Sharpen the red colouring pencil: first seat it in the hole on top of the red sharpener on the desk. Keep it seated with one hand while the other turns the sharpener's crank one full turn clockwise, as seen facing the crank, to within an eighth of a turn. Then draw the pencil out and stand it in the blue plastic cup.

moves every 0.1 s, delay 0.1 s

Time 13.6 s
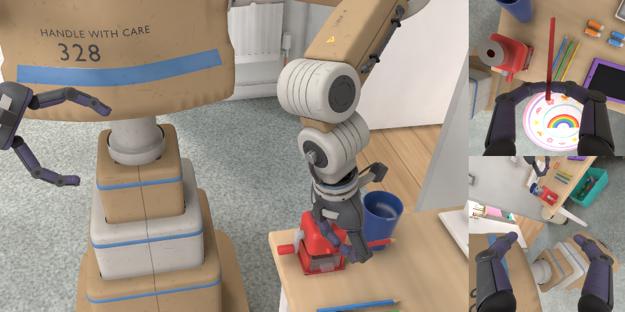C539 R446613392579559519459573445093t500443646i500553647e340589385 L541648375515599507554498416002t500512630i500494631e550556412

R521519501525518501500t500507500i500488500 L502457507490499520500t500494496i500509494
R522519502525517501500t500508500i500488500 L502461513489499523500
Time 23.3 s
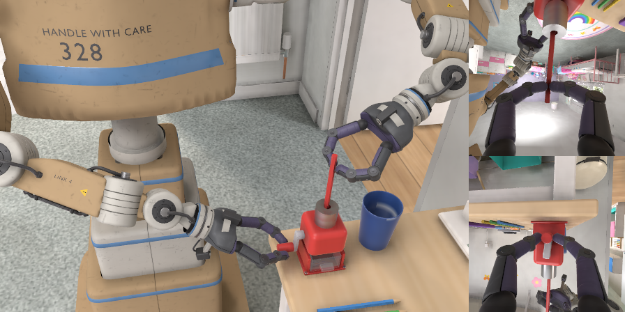C539 R521677398590544501499500600017t500484646i500518647e405629404 L540631401421546460551512415002t500512630i500493632e587580486

Rt500499500
R498498500t500488500i500510500 L499497501
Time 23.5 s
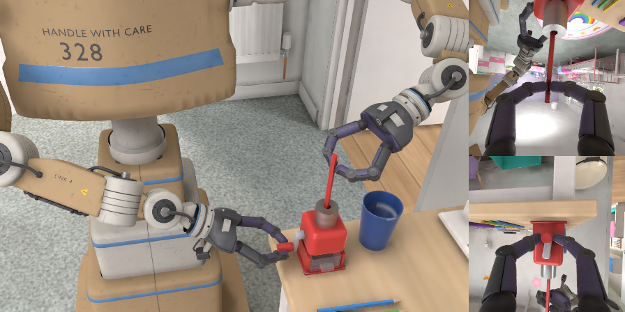C539 R521677398590544501499500600018t500484645i500518647e405629404 L540631401421546460551512415002t500512630i500493632e587580486

R496498500t500485500 L499494501
R492497499t500488500 L498488501
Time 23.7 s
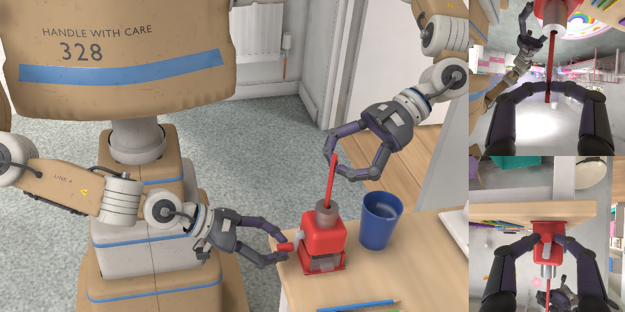C539 R521677398590544501499500600027t500478646i500521647e404629404 L540631401421546460551512415002t500512630i500493632e587580486

R488496499t500496500 L498481501
R482494498 L499476501
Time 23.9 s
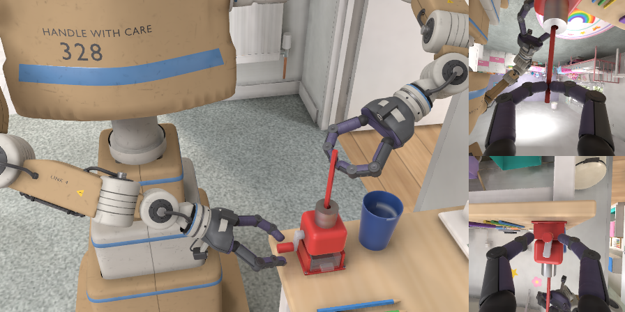C539 R519676397590544501499500600040t500470646i500527647e403629403 L539628401421546460551512415002t500512630i500493632e587580486

R476491497 L500473501
R470488496t500501500 L508476504500499500500
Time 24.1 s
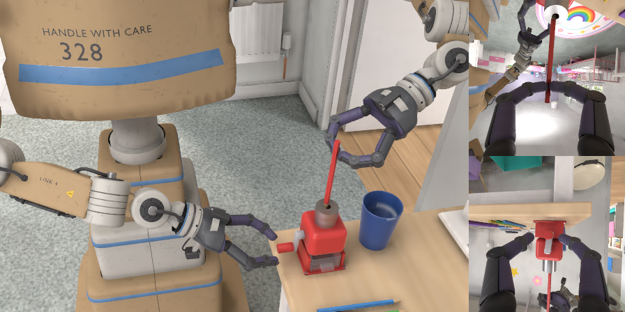C539 R515675397590544501499500600041t500471646i500528647e399630402 L540623401421547460551512415002t500512630i500493632e586580487

R465485496 L522480509500497500500e497504508
R462483496 L533489514499496501500t500496497e497507510
